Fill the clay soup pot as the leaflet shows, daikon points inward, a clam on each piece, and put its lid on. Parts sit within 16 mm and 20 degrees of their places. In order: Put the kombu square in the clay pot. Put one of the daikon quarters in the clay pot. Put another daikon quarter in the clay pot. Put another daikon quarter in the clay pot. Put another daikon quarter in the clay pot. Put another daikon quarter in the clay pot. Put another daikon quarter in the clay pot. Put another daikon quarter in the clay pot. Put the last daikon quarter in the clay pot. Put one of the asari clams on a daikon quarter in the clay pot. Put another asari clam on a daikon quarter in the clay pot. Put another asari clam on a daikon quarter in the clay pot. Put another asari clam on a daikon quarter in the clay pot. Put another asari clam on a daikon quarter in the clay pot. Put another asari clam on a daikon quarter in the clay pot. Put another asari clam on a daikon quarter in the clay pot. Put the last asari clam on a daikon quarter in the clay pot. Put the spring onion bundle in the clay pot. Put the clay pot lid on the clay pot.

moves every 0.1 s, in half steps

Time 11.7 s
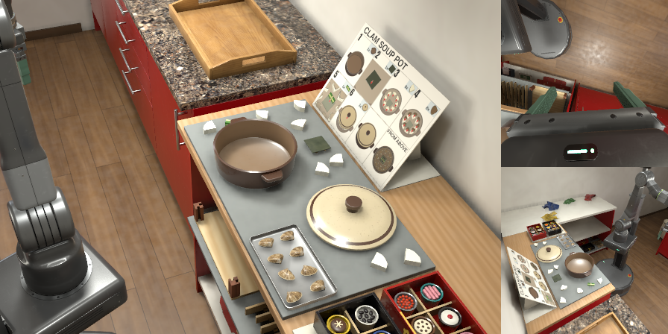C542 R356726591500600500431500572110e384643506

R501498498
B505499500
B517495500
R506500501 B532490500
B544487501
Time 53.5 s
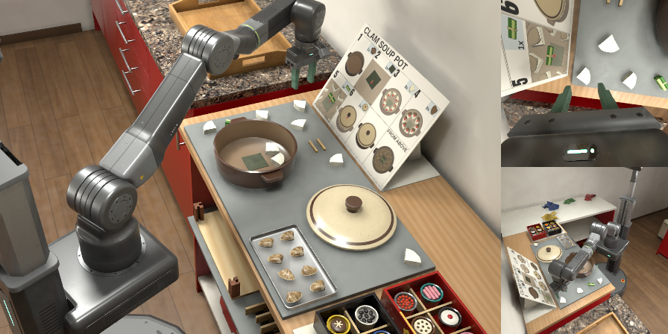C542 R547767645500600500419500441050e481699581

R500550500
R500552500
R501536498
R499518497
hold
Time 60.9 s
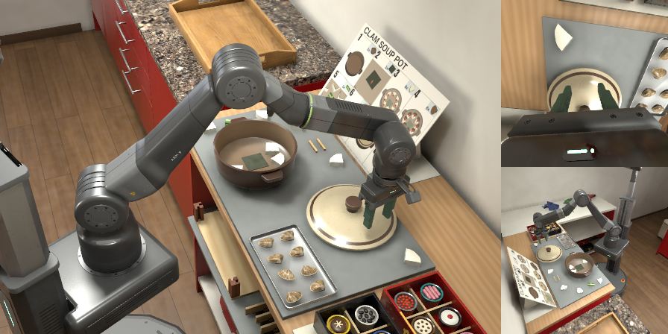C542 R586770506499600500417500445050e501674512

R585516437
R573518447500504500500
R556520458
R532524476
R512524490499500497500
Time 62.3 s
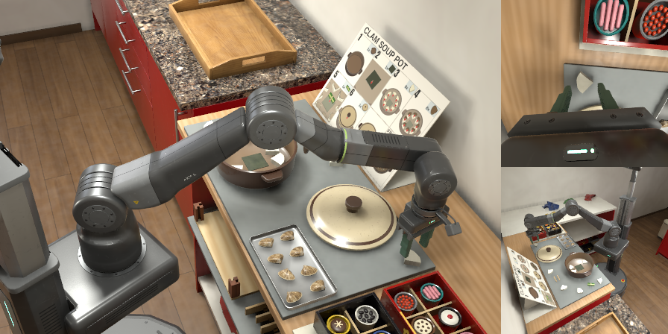C542 R604778494500600500415500447050e516692507

hold
hold
R498518499
R498538499
R496544500
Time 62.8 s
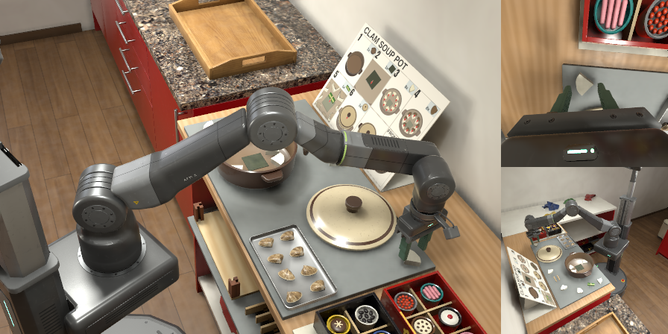C542 R604782494500600500415500447050e517693507

R496532500
R497514501
hold
R497498501
R498498499500502500484
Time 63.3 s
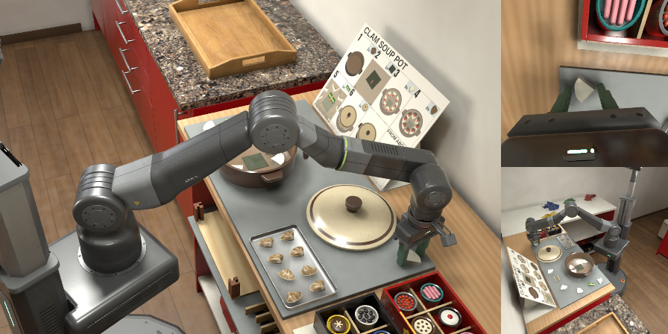C542 R604787494500600500415500447050e518695507

hold
hold
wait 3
R497498501
hold
hold
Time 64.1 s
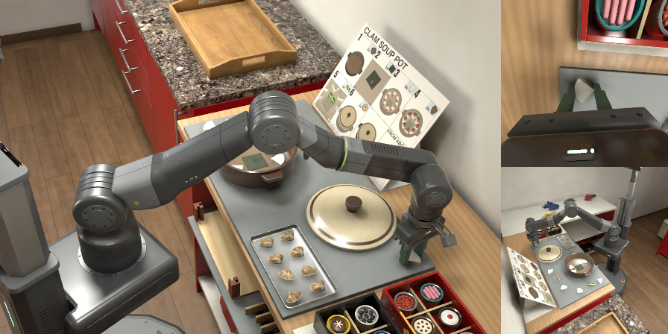C542 R604787494500600500415500448035e518695507

R481474515500502500497
R463448531500506500508
R442432550501514498500
R429438563500524500500
R420442572500530500500
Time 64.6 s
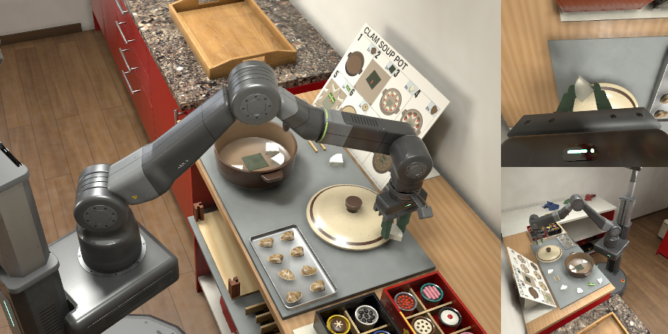C542 R591773506500600500408500460035e507680512

R417448573500534500500
R415452574502540501500
R414456576501542503500
R414460576499544502500
R413464578500546500500
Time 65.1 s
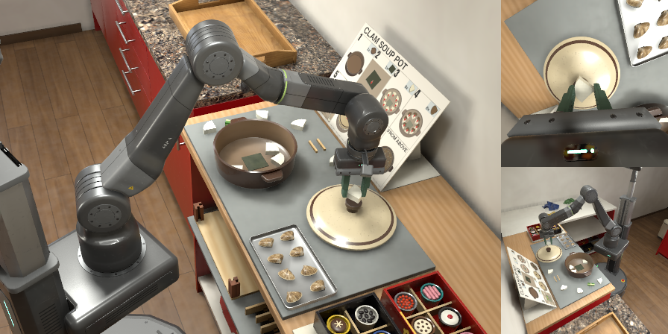C542 R568762526500600499400500497035e487662519

R412468579502548501500
R412472579502548501500
R412478579500546500500
R409482580500546500500
R409492580502544501500
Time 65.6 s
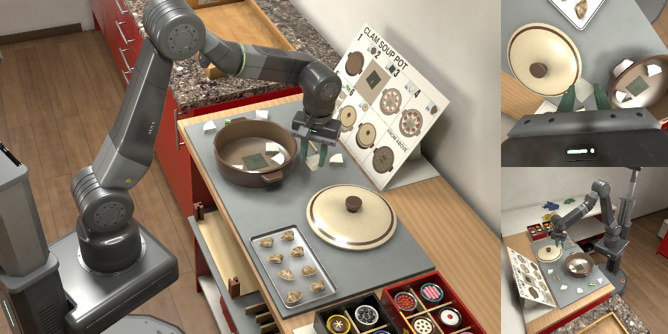C542 R544756547501600499408501540035e468652525

R410504578502542501500
R413522578501540503500
R420542572501536503500
R438566554502532501500
R458586535502526501500
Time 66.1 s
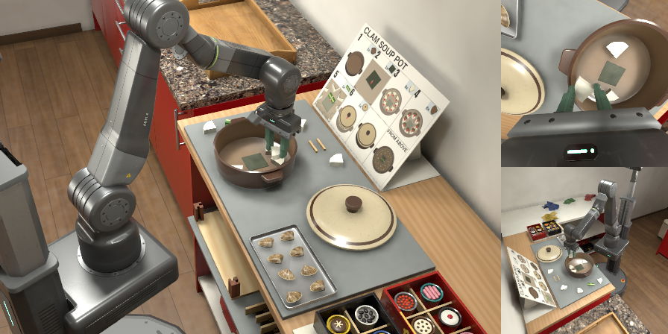C542 R524768565500600500427500568035e459650532

R478586518500516500500
R493576505
R498556499
R499538497
R498518499
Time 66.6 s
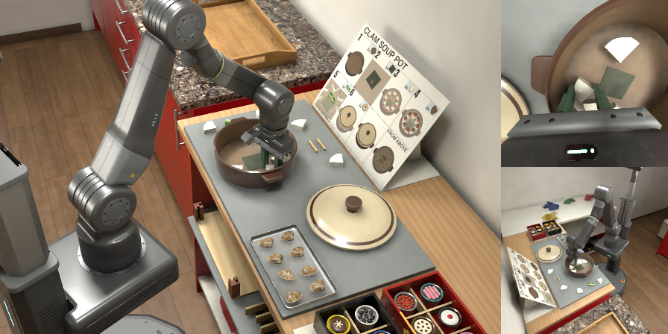C542 R522784566500600499430500571035e466656540

hold
hold
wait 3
R502500496
hold
hold
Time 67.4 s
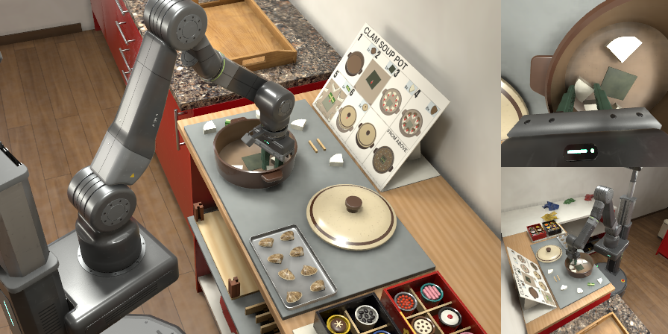C542 R523785566500600500430500571035e467657540

hold
R498498499500502500510
R498498499500502500506
hold
hold
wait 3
